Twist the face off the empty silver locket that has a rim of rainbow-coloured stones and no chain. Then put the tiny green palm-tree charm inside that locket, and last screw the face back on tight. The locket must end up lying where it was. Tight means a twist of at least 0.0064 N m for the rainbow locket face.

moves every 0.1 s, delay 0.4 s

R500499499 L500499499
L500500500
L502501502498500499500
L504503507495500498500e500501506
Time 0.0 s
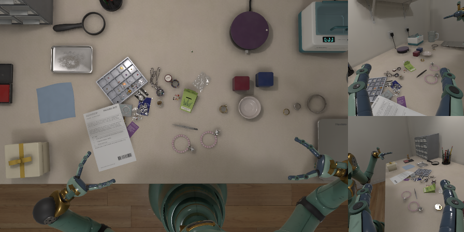C587 R579660231403507524524513596083t500451596i500549597e614707184 L453671223577507563561519423083t500550596i500451597e442713159

L506506513493500498500e500501511
L509509519490500497500e500501514
L513512523487500496500e500501516
L517514527484499496500e500500519
L521516531482498497500e500499522
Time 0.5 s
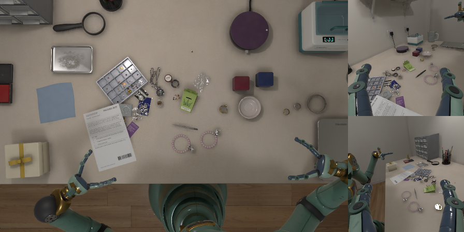C587 R579660231403507524524513596083t500451596i500549597e614707184 L454672226578509563561514422083t500550596i500451597e442713161

L525518533480498498500e500498525
L528520534479497499500e501497527
L531521534479495501500e501496528
L534522532479494503500e501494529
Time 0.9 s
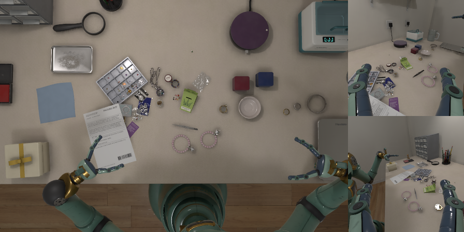C587 R579660231403507524524513596083t500450596i500549597e614707184 L460678237578517560562495422083t500550596i500451597e442713169

L535523530480492505500e501493530
L535524528481490507500e502491529
L533524526484488509500e502489529
L530524523487487511500e502487527
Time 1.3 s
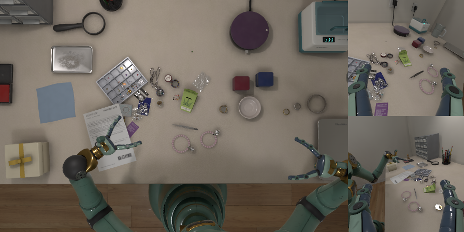C587 R579660231403507524524513596083t500450596i500549597e614707184 L473687252575536556566471431083t500550596i500451597e442712181

L527524519490486511500e502487526
L523522517494486512500e502486524
L518521515497486512500e502486522
L513519513500486512500e502485519
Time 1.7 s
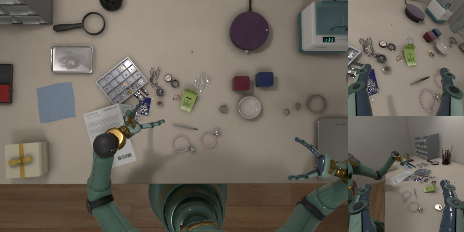C587 R579660231403507524524513596083t500450596i500549597e614707184 L487698265561558555579464451083t500550596i500451597e443707193

L509516511503487511500e501486517
L505513510505489510500e501486515
L502512509507490509500e500487513
L500509508507491507500e500488511
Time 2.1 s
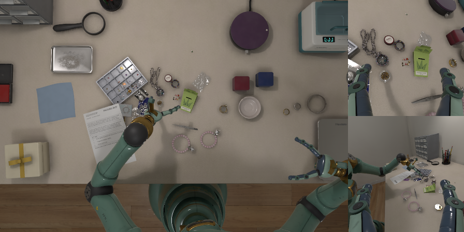C587 R579660231403507524524513596083t500450596i500549597e614707184 L496708272537571560593475472083t500550596i500451597e443701202

L499507506507493506500e500490509
L499505504507495505500e500491507
L499504503505497504500e500493506
L498502502504498503500e501495504
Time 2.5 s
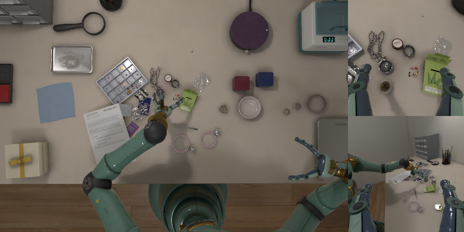C587 R579660231403507524524513596083t500450596i500549597e614707184 L498714277516570570599491486083t500550596i500451597e443695208

L498501501
hold
hold
hold
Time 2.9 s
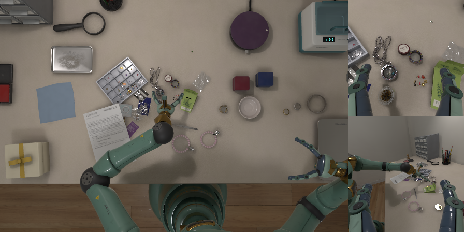C587 R579660231403507524524513596083t500450596i500549597e614707184 L497717280506564576600499493083t500550596i500451597e443692210

hold
L500499499
L500498498
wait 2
Lt500499500i500502500
Lt500491500i500515500
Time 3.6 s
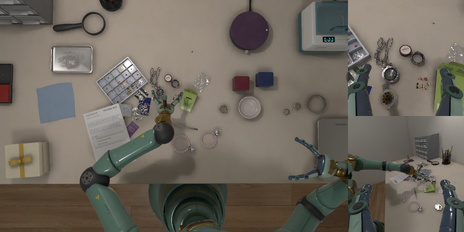C587 R579660231403507524524513596083t500450596i500549597e614707184 L497717280506563577600500493083t500550596i500451597e443692210

Lt500491500i500528500
Lt500490500i500538500
Li500530499
Li500519499
hold
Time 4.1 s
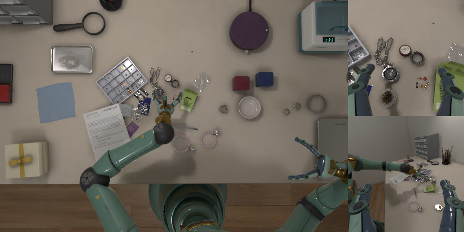C587 R579660231403507524524513596083t500450596i500549597e614707184 L497717280506563577600500493068t500543597i500464598e443692210

hold
hold
hold
hold
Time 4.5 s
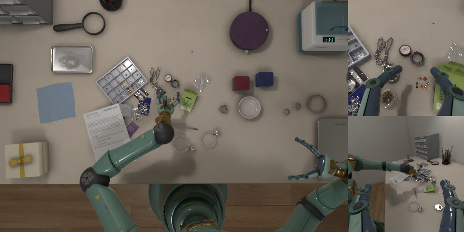C587 R579660231403507524524513596083t500450596i500549597e614707184 L497717280506563577600500493034t500537597i500492597e443692210

L502506506501499500500t500502500
L505513513
L506516515
L505516514e513504508
L503515512e511503507
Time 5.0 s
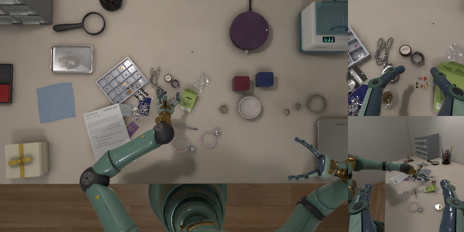C587 R579660231403507524524513596083t500450596i500549597e614707184 L497718281505563577600500494033t500537597i500494597e444693210

L502513509e510503505
L502509506
L501506504
L500503502
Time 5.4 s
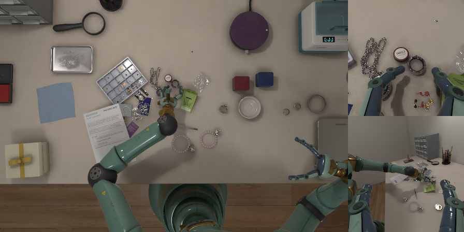C587 R579660231403507524524513596083t500450596i500549597e614707184 L499725287505563578600500494034t500539597i500494597e449695213

hold
hold
Lt500490499i500504500
hold
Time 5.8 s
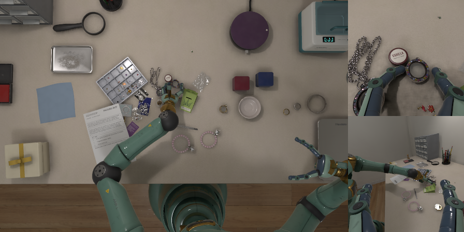C587 R579660231403507524524513596083t500450596i500549597e614707184 L500728290505563578600500494034t500539597i500494597e451696214

Li500504500
Lt500497500i500503498
Lt500493500i500510495
Lt500492500i500511494
Lt500491500
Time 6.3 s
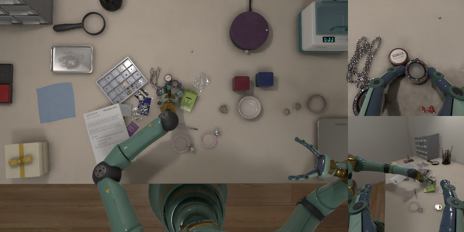C587 R579660231403507524524513596083t500450596i500549597e614707184 L500728290505563578600500494027t500532596i500495597e451696214

Li500511495
hold
hold
R498509507494503496500t500508500i500488500 L498493494
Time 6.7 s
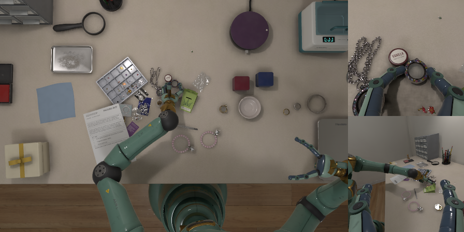C587 R579660231403507524524513596083t500450596i500549597e614707184 L500728290505563578600500494026t500532596i500495596e451696214

R496519515488507492500t500512500 L497485488
R494523519486509491500t500511500i500489500 L496475481t500494500i500510496
R493523521487509491500t500509499i500490499 L496468475t500496500i500508497
R491525523487510491500t500507500i500489500 L504466470500502500500e486489497
R489526524487511491500t500506500i500489500 L515469468500505500500t500495500e494490502
R488526524487511491500t500505500i500489500 L529479470500507501500e507498507
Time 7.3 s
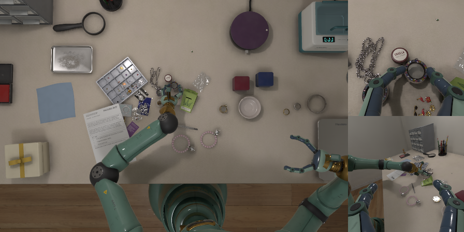C587 R577666237406519530534524591066t500461597i500537597e616705182 L499722285505563578600500494026t500532596i500495597e447694212

R488525524487512492500t500506500i500495500 L540490474500507501500
R490524522488512492500t500507500i500495500 L546497477500507500500e531518510
R491523519488512492500t500508500 L547502479500507499500
R493522516488513492500t500502499i500490498 L541510482500508500500
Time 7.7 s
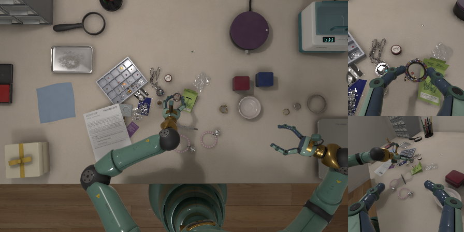C587 R573678248415538537551535579046t500469597i500526597e618702184 L506710273509563577599500488026t500532596i500495597e445691212

R495520514489514492500t500516495i500472488 L532519486500508500500
R497519512490514493500t500502500i500501500 L518526491500508500500
R499518510490514493500i500508502 L507529495500507500500
R502516508491515493500 L501527498500505500500
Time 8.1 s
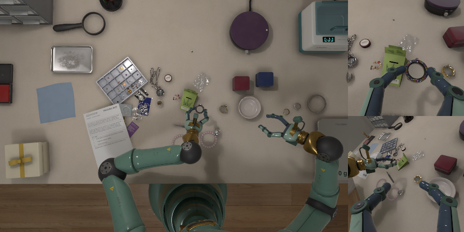C587 R570689257428555543568541561033t500477596i500520597e618700188 L525711264518563576597501477026t500532596i500495597e458698216

R504515507491515493500 L499522499
R506514505491515493500 L499515499500501499500
R508512504492516493500 L499510500e501508492
R510511503493516493500 L499505500
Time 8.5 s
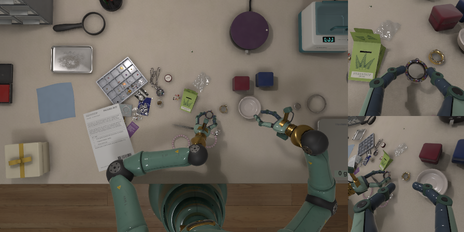C587 R570697262445568548583540538027t500480596i500518597e617699192 L530723262525563574595501467026t500532596i500495597e459703212

R511509502494515494500e496502505 L499501499
R507505500496510496500
hold
R500499499 Lt500493500i500509496
